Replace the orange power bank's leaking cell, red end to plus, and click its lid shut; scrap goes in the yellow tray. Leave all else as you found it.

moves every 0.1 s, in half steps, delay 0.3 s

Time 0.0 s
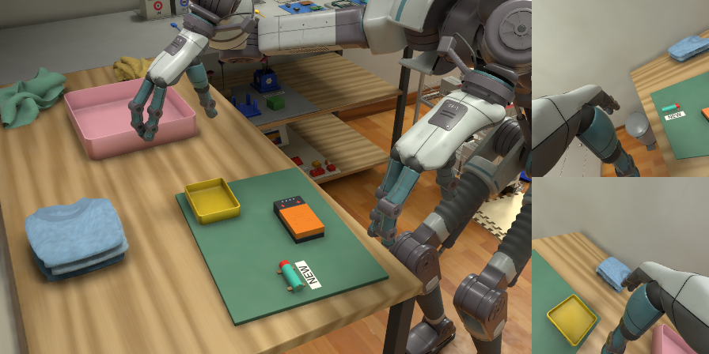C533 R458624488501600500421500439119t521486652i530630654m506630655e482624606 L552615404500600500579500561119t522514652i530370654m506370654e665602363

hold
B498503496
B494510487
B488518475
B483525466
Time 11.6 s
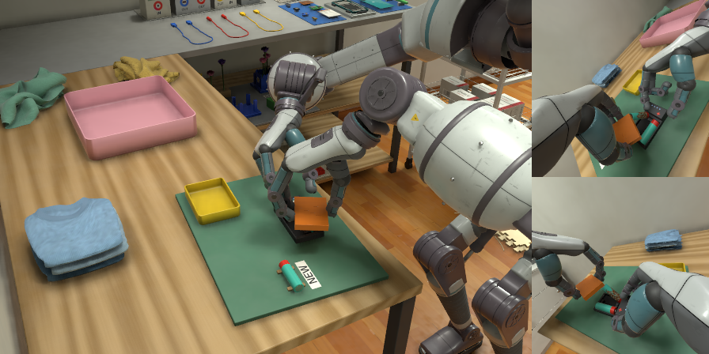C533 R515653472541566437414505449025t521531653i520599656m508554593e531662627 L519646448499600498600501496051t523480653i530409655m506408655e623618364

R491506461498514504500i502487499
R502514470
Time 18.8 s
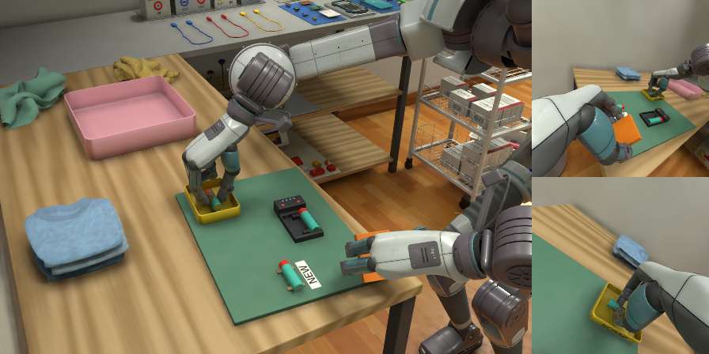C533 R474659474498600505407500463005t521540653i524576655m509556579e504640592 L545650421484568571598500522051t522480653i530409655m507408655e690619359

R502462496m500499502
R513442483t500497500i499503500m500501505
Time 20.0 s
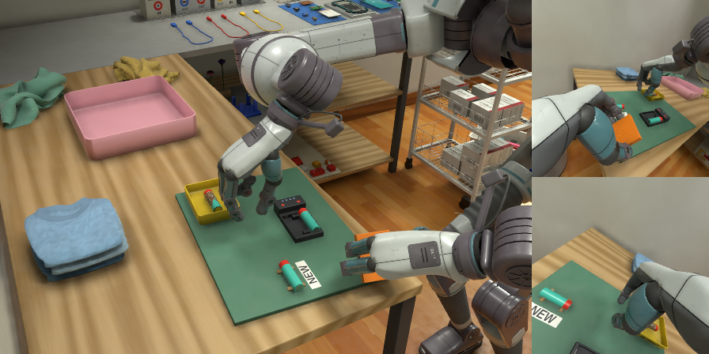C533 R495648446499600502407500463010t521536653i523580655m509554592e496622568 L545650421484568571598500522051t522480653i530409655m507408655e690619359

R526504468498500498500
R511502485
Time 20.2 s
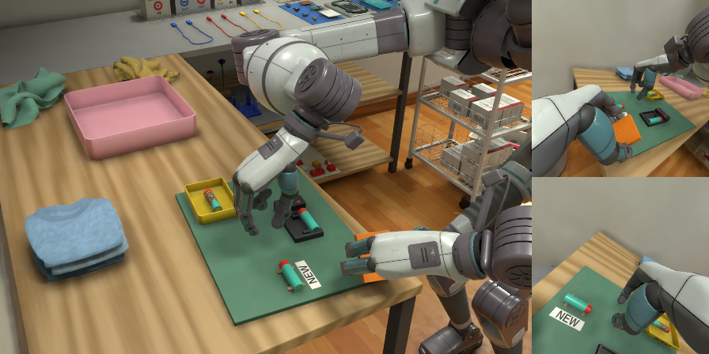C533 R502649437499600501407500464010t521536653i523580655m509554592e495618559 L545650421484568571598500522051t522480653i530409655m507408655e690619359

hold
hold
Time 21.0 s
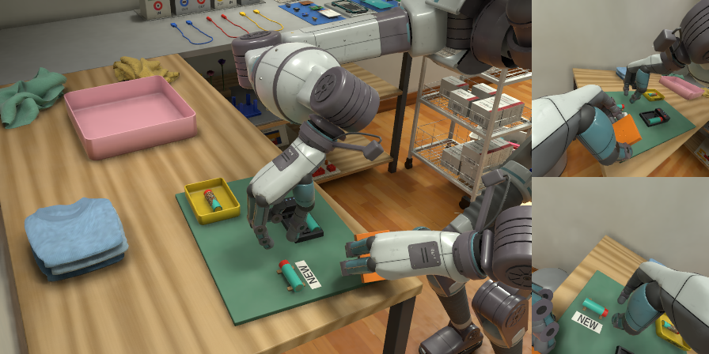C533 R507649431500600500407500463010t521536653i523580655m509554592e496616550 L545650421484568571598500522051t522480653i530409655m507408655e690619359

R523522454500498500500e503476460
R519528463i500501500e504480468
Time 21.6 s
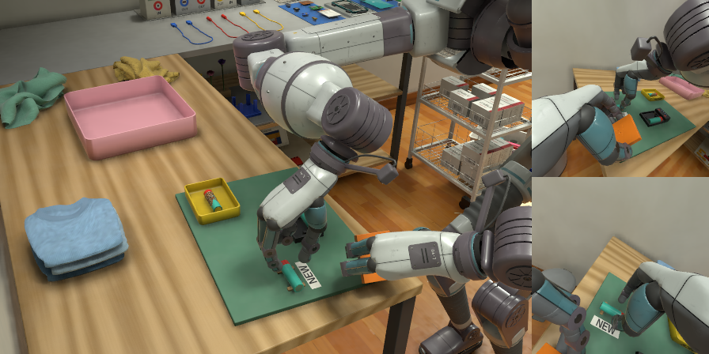C533 R511655422500600501407500463015t521533653i523583655m509554592e497614542 L545650421484568571598500522051t522480653i530409655m507408655e690619359

hold
R500500500
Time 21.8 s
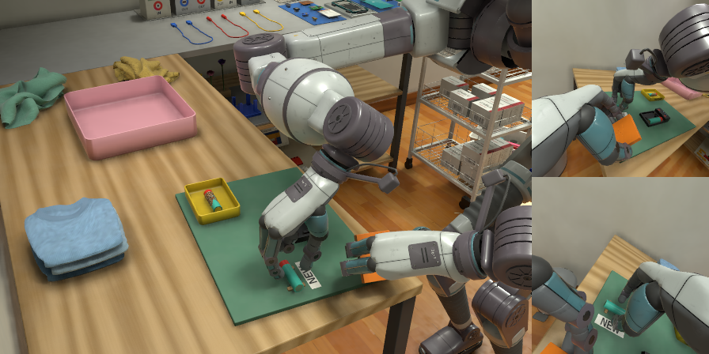C533 R512658422500600500407500463015t521533653i523583655m509554592e498615541 L545650421484568571598500522051t522480653i529409655m507408655e690619359

hold
Rt500501500i500498500
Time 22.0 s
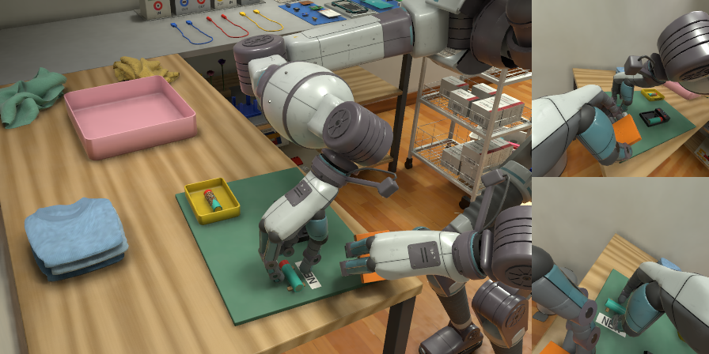C533 R512660422500600500407500463015t521533653i523583655m509554592e498616541 L545650421484568571598500522051t522480653i529409655m507408655e690619359

R500504500t500505500i500495500
R500506500t500508500i501491500
Rt500509500i500495500
Rt500504500i501494500
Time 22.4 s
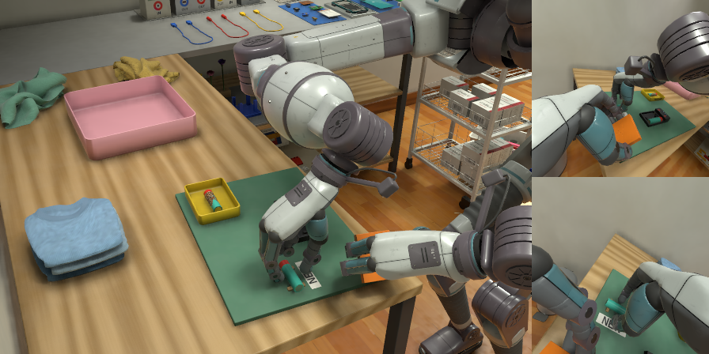C533 R512660422500600500407500463015t521533653i523583655m509554592e498616542 L545650421484568571598500522051t522480653i529409655m507408655e690619359

R500502500t500503500i500495500
Ri501495499
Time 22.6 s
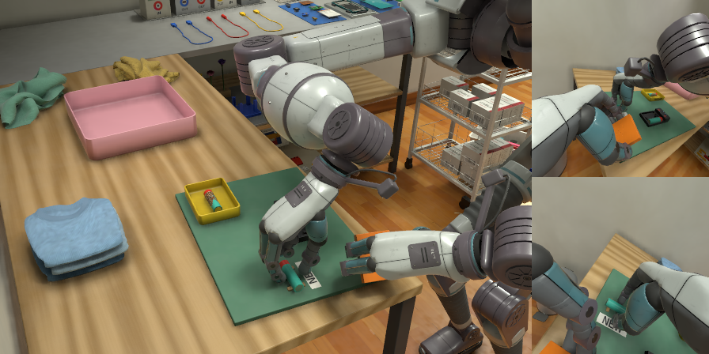C533 R512660422500600500407500463009t521537653i523579655m509554592e498617542 L545650421484568571598500522051t522480653i529409655m507408655e690619359

Rt501506498i502491497m500500497
Rt501510497i502488496m500499496
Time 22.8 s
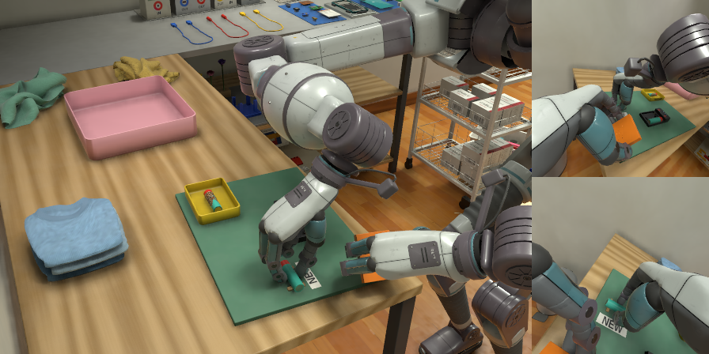C533 R511660422500600500407500463004t521541653i523578655m509554592e498617542 L545650421484568571598500522051t522480653i529409655m507408655e690619359

hold
R502498500t501511497i502488497m500500496
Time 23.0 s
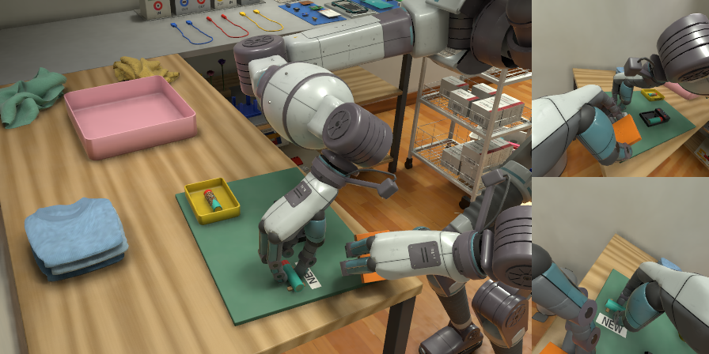C533 R511660422500600500407500463004t521541653i523576656m509554592e498617542 L545650421484568571598500522051t522480653i529409655m507408655e690619359

R500486500m500500496
R500470502m500500496
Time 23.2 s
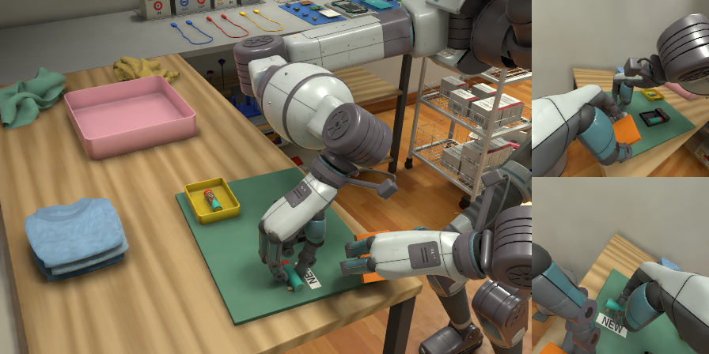C533 R511660422500600500407500463002t521542653i524575655m509554590e498617542 L545650421484568571598500522051t522480653i529409655m507408655e690619359

R501450514498502498500m500500496
R502444532494502496500
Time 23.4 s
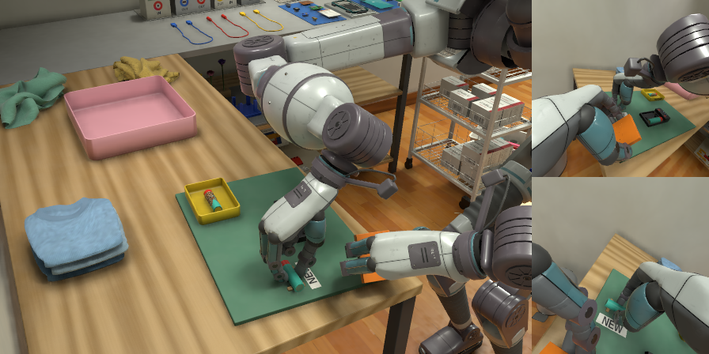C533 R511660422500600500407500463002t521542653i524575655m509554588e498617542 L545650421484568571598500522051t522480653i529409655m507408655e690619359

R505462564490504495500i501489496m500500496
R504490590487506491500
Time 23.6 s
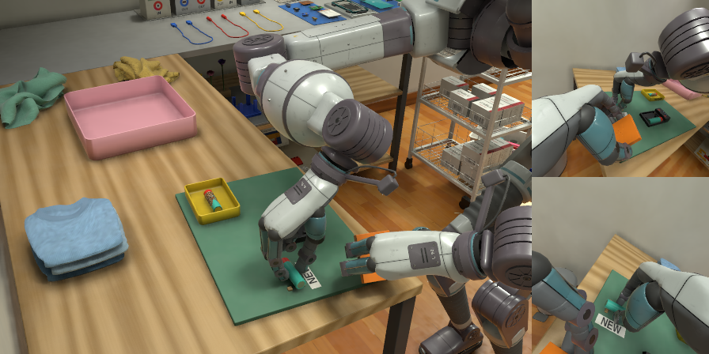C533 R511659422500600500407500463002t521542653i524574655m509554586e497615542 L545650421484568571598500522051t522480653i529409655m507408655e690619359

R505508604485508489500m500501497
R505508602485508489500
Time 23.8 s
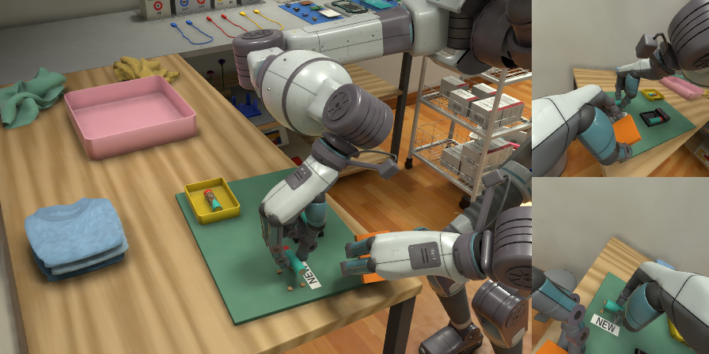C533 R512652424501600498407501463002t521542653i525574655m509554583e497613544 L545650421484568571598500522051t522480653i529409655m507408655e690619359

R508510586487506491500
R507506568491504493500
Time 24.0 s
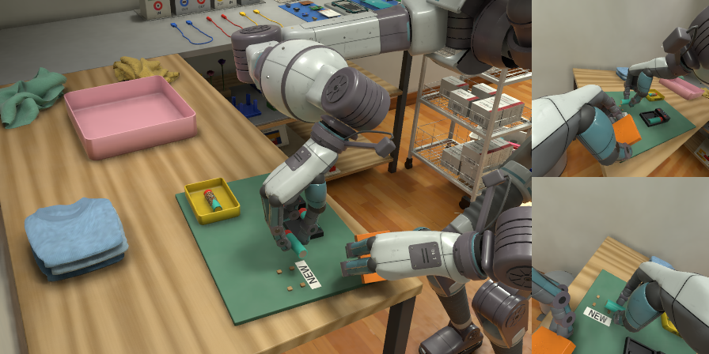C533 R513650433504600493406501465002t521542653i524574655m509554581e495614554 L545650421484568571598500522051t522480653i529409655m507408655e691619359

R503506546496504494500t503512497m500501499
R500502526498502496500
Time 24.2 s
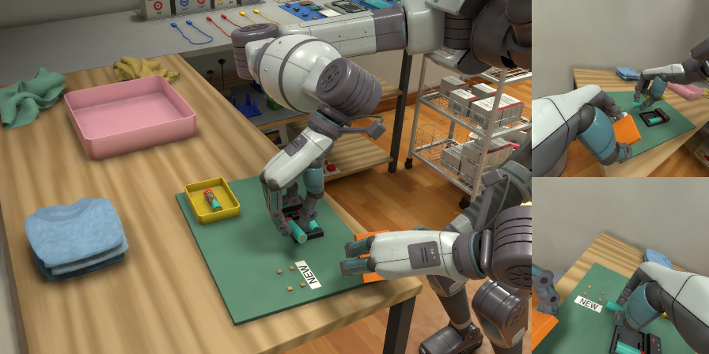C533 R513651441506599489406502467002t521542653i524574655m509555580e495617567 L545650421484568571598500522051t522480653i529409655m507408655e690619359

R501502512
hold
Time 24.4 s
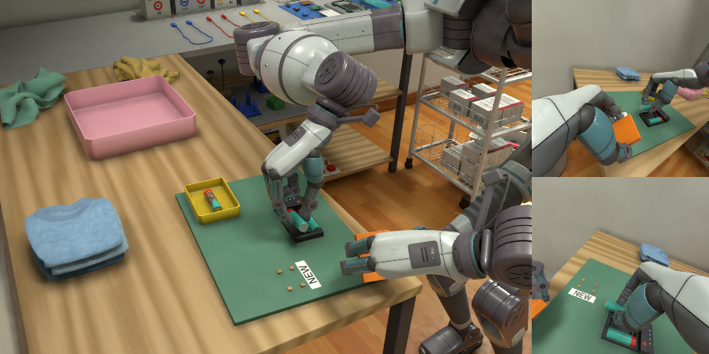C533 R514652450509598483405504469002t521542653i524574655m509555580e496619576 L545650421484568571598500522051t522480653i529409655m507408655e691619359

hold
R500500500
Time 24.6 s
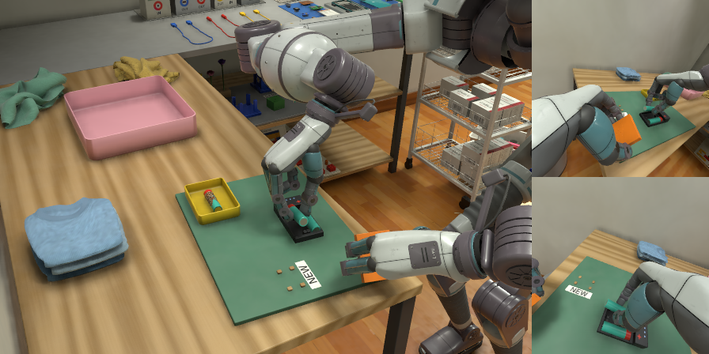C533 R514652454510598482405504470003t521542653i524574655m509556579e496619580 L545650421484568571598500522051t522480653i529409655m507408655e691619359

hold
hold
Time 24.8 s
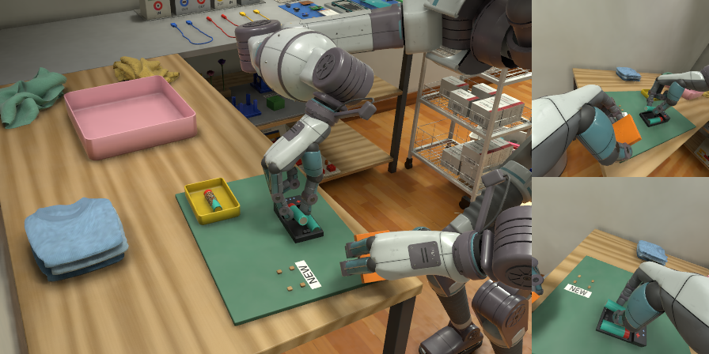C533 R514652454511598482405505470003t521542653i524574655m509556579e496619580 L545650421484568571598500522051t522480653i529409655m507408655e690619359

R496508502502500502500
R492518505506498502500
R492524505506498502500
R496524504
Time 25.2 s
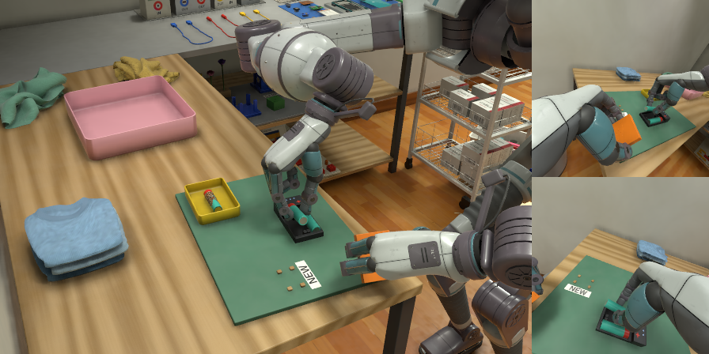C533 R514652454511598482405505470003t521542653i524574655m509556579e496619580 L545650421484568571598500522051t522480653i529409655m507408655e690619359

R498520506
R499512508
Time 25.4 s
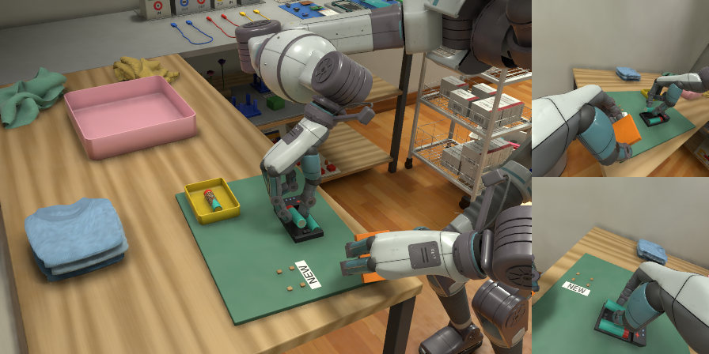C533 R513654455510598484405505470003t521542653i524574655m509556579e496620580 L545650421484568571598500522051t522480653i529409655m507408655e690619359

R498506506
hold
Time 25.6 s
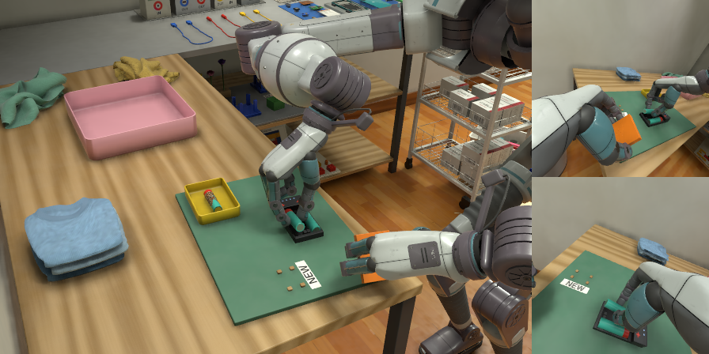C533 R513657455510598485405505469003t521542653i524574655m509556579e496621581 L545650421484568571598500522051t522480653i529409655m507408655e690619359

hold
hold
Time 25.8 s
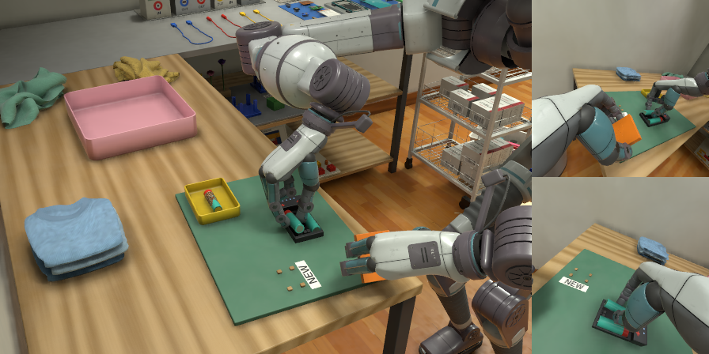C533 R513658456510598485405505469003t521542653i524574655m509556579e497621582 L545650421484568571598500522051t522480653i529409655m507408655e690619359

R498500502t501506499i501494499
R498500504t499500500i500499500
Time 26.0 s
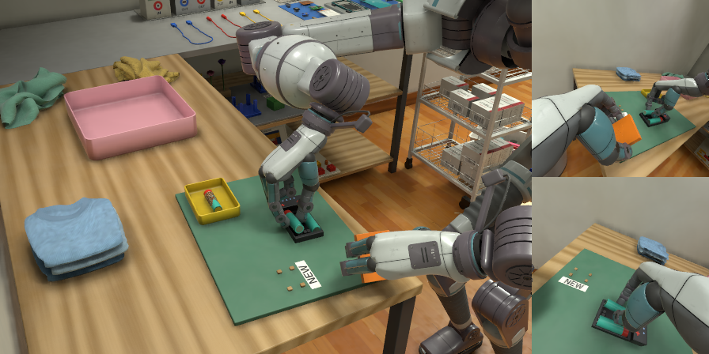C533 R513658456510598485405505469003t522542653i524574655m509556579e497621582 L545650421484568571598500522051t522480653i529409655m507408655e690619359

R496500504t500499500i500501500
R496498502
R498496500t500499500i500501500
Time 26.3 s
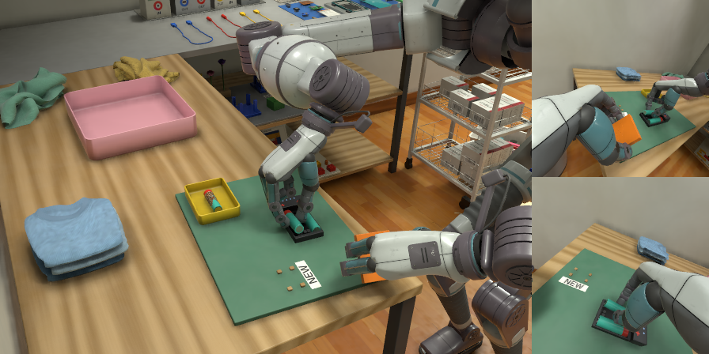C533 R513658456510598485405505469003t522542653i524575655m509556579e497621582 L545650421484568571598500522051t522480653i529409655m507408655e690619359

R500492498t500499500i500502500
R502486500t500496500i499504500m500500501
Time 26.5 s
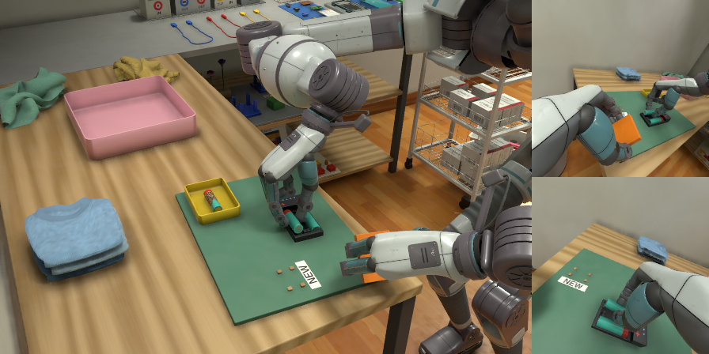C533 R512658457510598485405505469005t521541654i524576655m509556579e497621583 L545650421484568571598500522051t522480653i529409655m507408655e690619359

R502482502m500501504
R502486502m500498508
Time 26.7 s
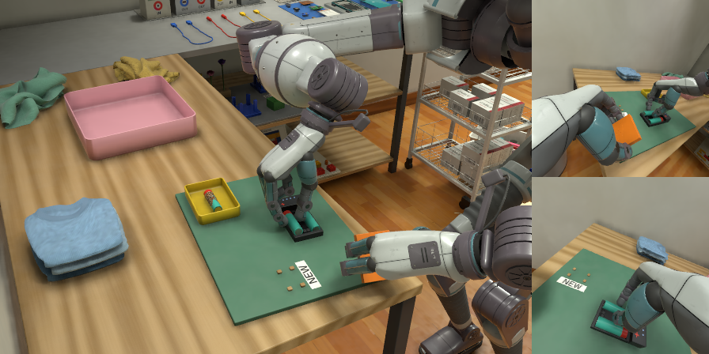C533 R512658457510598485405505469005t521540653i524575655m509556579e497621583 L545650421484568571598500522051t522480653i529409655m507408655e690619359

Rm500496508
Rm500499508 Lt503448482
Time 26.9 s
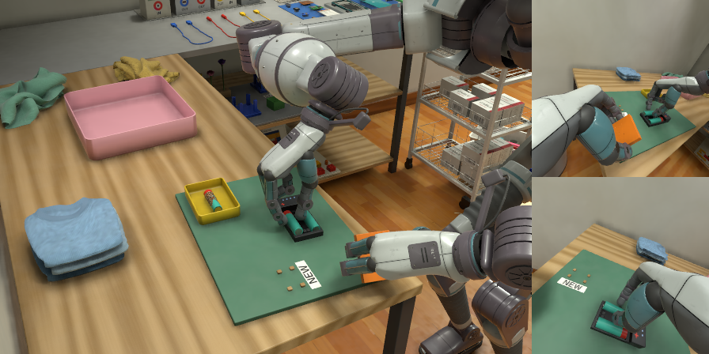C533 R512656457510598485405505469007t521539653i524577655m509556579e497621583 L545650421484568571598500522051t522480653i529409655m507408655e690619359

hold
R500498498500498502500t500503500i500497500m499501505
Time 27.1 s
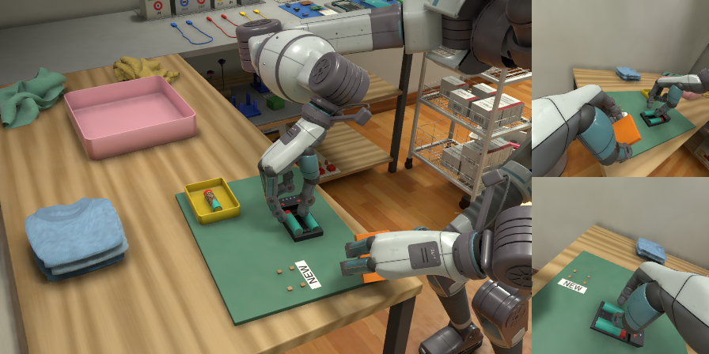C533 R512655457510598485405505469010t521537653i523579655m509556582e497620583 L545650421484568571598500522051t522480653i529409655m507408655e690619359

R502498498504498504500t500506500i501494500
R504498496507496508500
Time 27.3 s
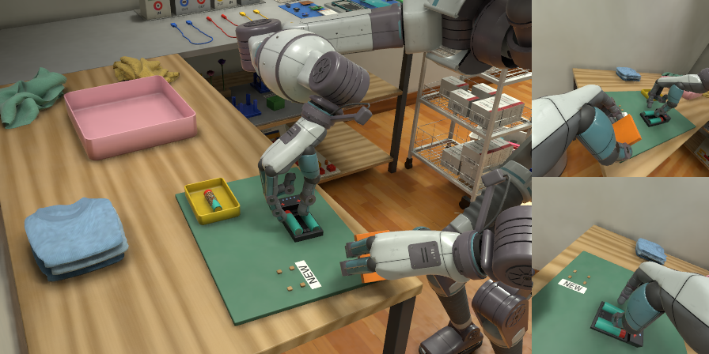C533 R512655457510598485405505469009t521537653i523580655m509553588e497620583 L545650421484568571598500522051t521480653i529409655m507408655e690619359

R504500496509496509500t500505500i501494500
R504504496509494509500t500501500i500498500
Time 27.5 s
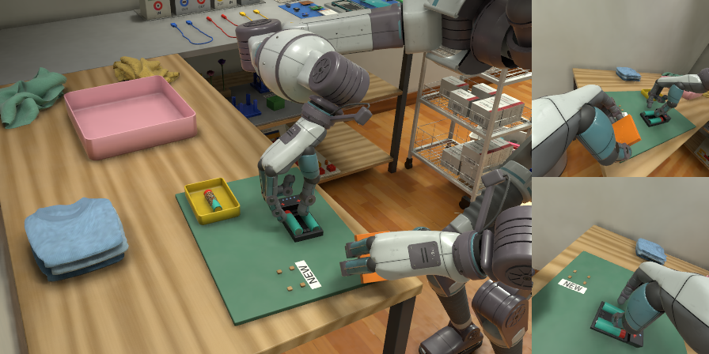C533 R512654457509598485405504469009t521537653i523579655m509554591e497620582 L545650421484568571598500522051t520480653i530409655m507408655e690619359

R504510498t500504499i500495499m500500499
R502516498t500501500i500498500m501500500
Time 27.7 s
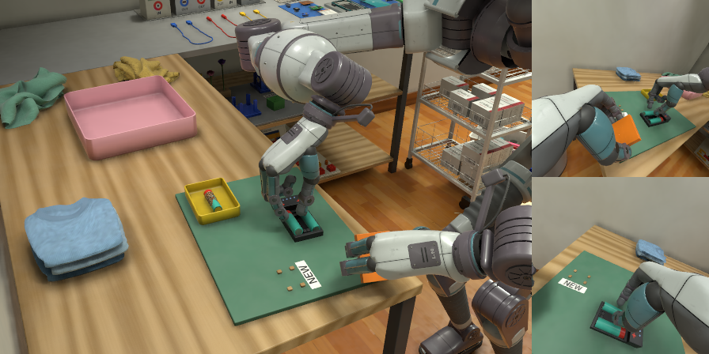C533 R512654457508599487405504468004t521540653i524576655m508554592e496619581 L545650421484568571598500522051t520480653i530409655m507408655e690619359

R500520500t500502499i500498499
R500522500t500505499i501495499m500500499
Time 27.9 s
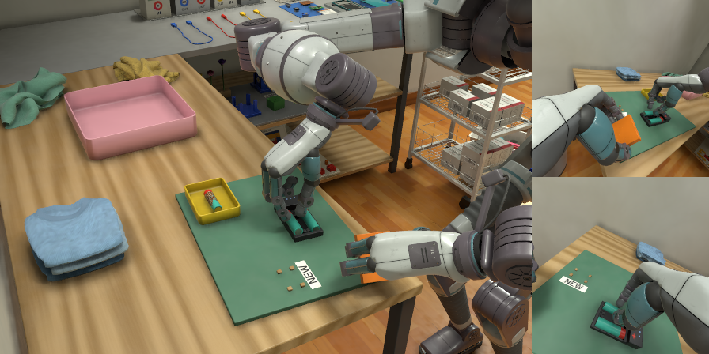C533 R513655456504600491406501466000t522543653i524572655m508554593e496618579 L545650421484568571598500522051t520480653i530409655m507408655e690619359

R500522502m500500497
R500524502m500499496
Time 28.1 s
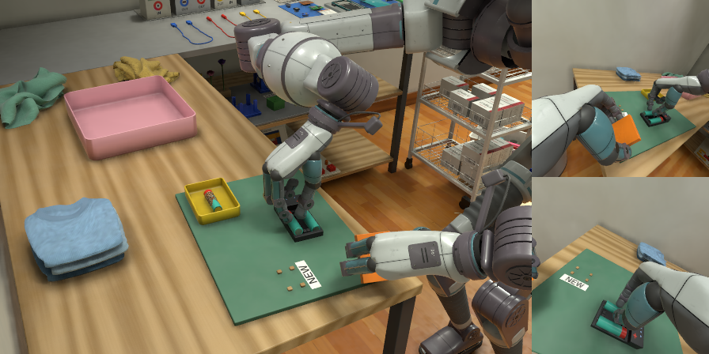C533 R513656456503600492406500466000t522545653i524570655m508554592e496618578 L545650421484568571598500522051t520480653i530409655m507408655e690619359

Rm500500496 Lt506448482
Rm500500497
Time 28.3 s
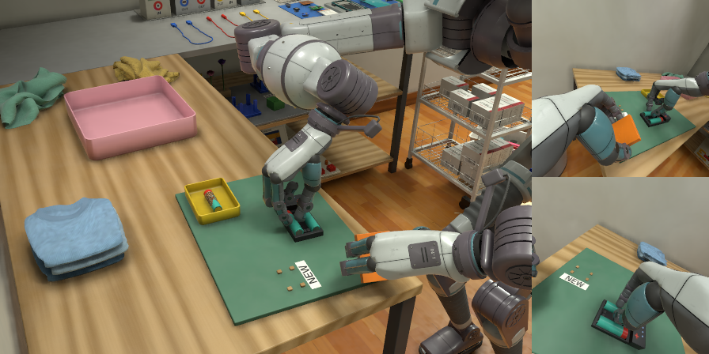C533 R513657456503600491406500466000t522545653i524570654m509554592e496619578 L545650421484568571598500522051t520480653i530409655m507408655e690619359

Rm500501497
hold
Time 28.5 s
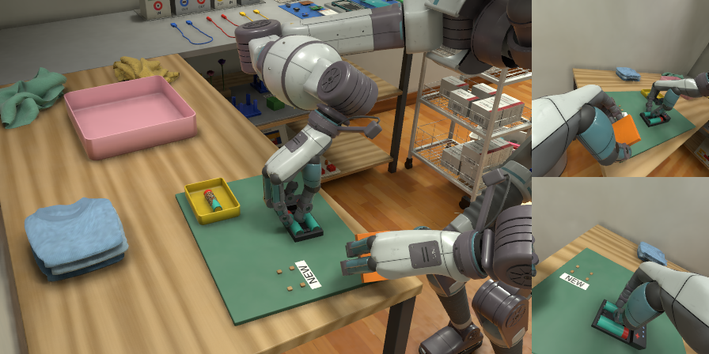C533 R513658456503600491406499466000t522545653i525569655m509554590e496619579 L545650421484568571598500522051t520480653i530409655m507408655e690619359

Rt500503499i500497499
R502510502t500501500i500499500m500500501
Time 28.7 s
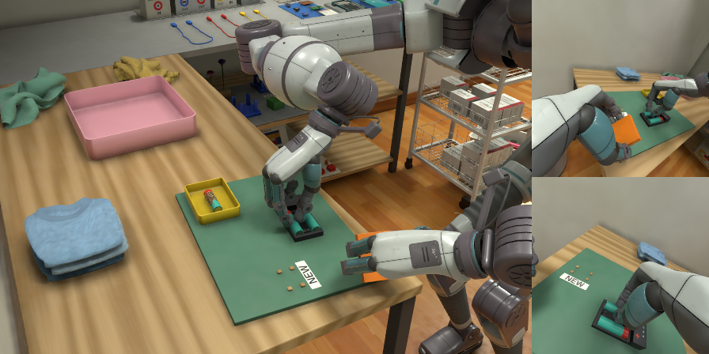C533 R513658456503600491406499466000t522545653i525569655m509554588e496620579 L545650421484568571598500522051t520480653i530409655m507408655e690619359

R500492504t500499500i500501500 L496502500
R497468516498500498500 L493500509496500498500
R492446535492500497500t500498500i500501500 L487498519488500497500
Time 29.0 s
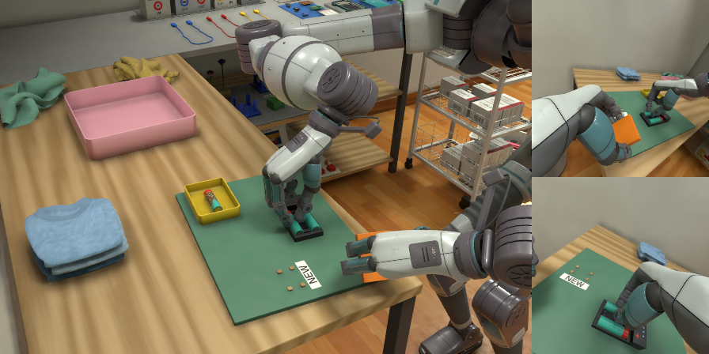C533 R513658456503600491406499466000t522545653i525569655m509554586e496620579 L545650421484568571598500522051t520480653i530409655m507408655e690619359

R486444563483500493500t500496500i499505500m500500503 L478496534477498494500
R480458588477500492500t500493500i499509500m500500504 L469496544471496490500
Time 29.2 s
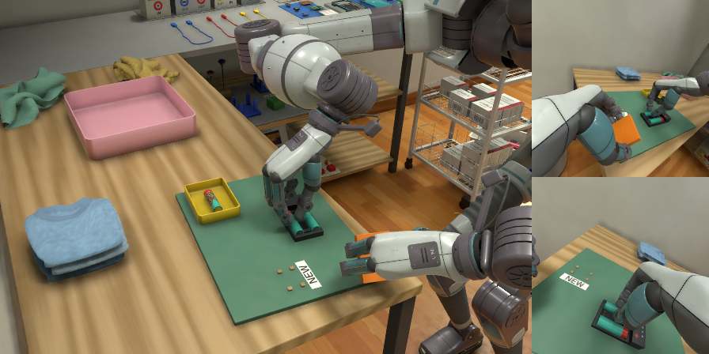C533 R513656456503600491406500466000t522545653i525569655m509554587e496619579 L545650421484569571598500522051t520480653i530409655m507408655e690619359

R475470600475500490500t500490500i499511500m500500504 L460496553467494490500
R475472600475500490500t500488500i499512500m500500503 L458496555465494490500
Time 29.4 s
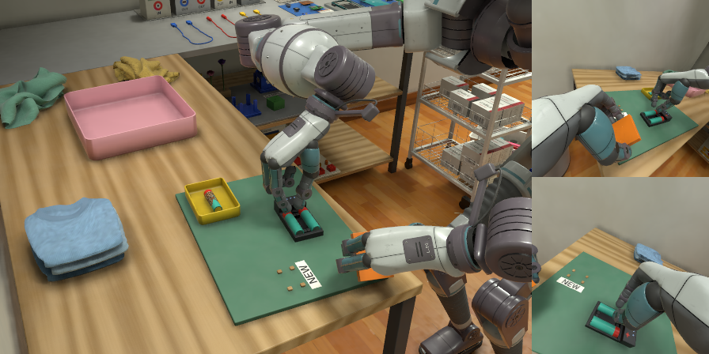C533 R512652459504599489406500466000t522544653i525570655m509554587e496617583 L544650423485571569598500522051t520480653i530409655m507408655e688619358

R478474592475500490500t500489500i498511500m500500502 L458498555463494489500
R482476581477500492500t500493500 L460498555463494489500t507448482e368504503
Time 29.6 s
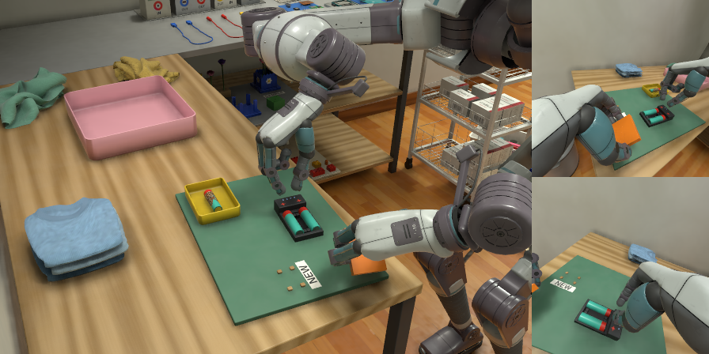C533 R510646470507598479406500466004t521540653i524575654m509554590e499616596 L540650428487580559597499524051t520480653i529409655m507408655e681621358

R486484563483500493500 L458498555461492489500
R489488541488500495500 L458498555461494489500
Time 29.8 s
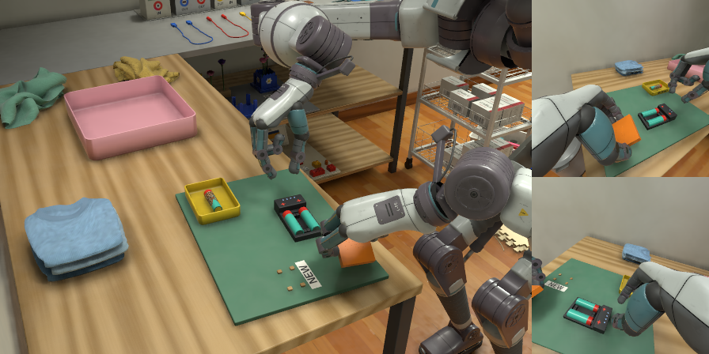C533 R508644477510596473406500466012t521535653i524581655m509554591e504616613 L536650432488585551597499526051t520480653i529409655m507408655e671623357

R493496519 L458498555463494489500
L458500553463494489500
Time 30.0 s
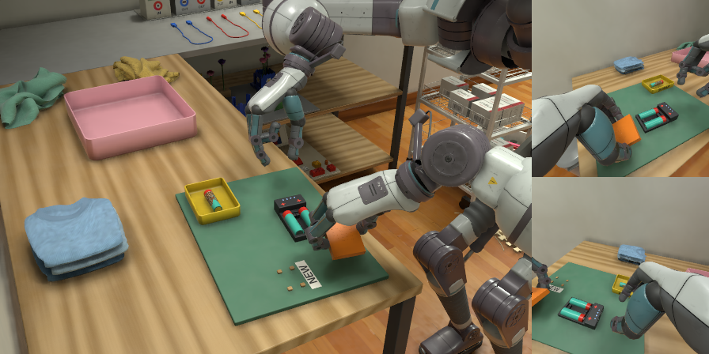C533 R506641487513592464406500466022t521528653i522588655m509554592e511614628 L531650438490592537596499529051t521480653i529409655m507408655e657624357

L461500549465494488500e364474540
R500500500 L467500544471496490500e387472540
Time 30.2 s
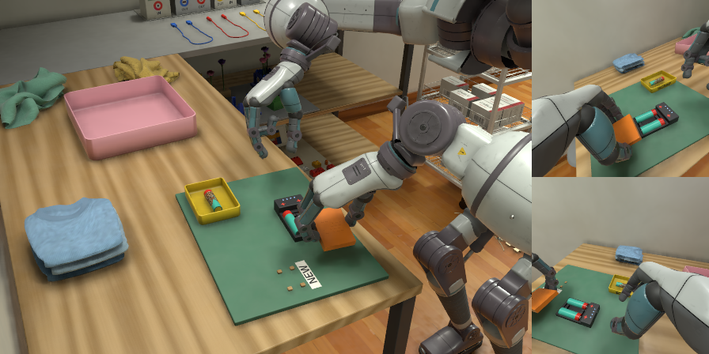C533 R505640490514591461406500466023t521528653i522588655m509554592e516613635 L528650442492596527595499531051t522480653i529409655m507408655e643623359

L478500532479498493500
L487500519488498497500
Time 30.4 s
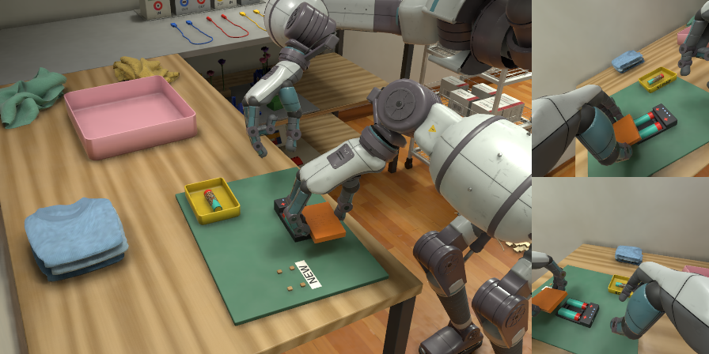C533 R505640490514591460406500466023t521528653i522588655m509554592e517613636 L523650447496599512594500534051t522480653i529409655m507408655e628622363

L494500506494498498500
L498502502496500498500
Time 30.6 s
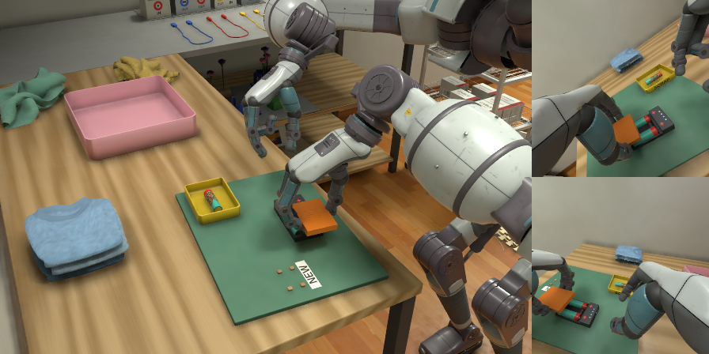C533 R505640491515591460406500466023t521528653i522588655m509554592e517613636 L520650451499600503594500535051t522480653i529409655m507408655e616619367

hold
hold
